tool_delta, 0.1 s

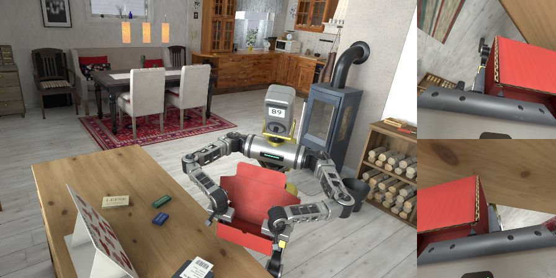R 121 891 1093, 17 91 37, -91 0 42, 9. L 339 892 992, 17 91 37, -91 0 42, 9. Base. Camera 1795, 2 40 92, 100 -6 0

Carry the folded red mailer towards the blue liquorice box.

R500500500500501499491 L499500500499499499491 B516499442
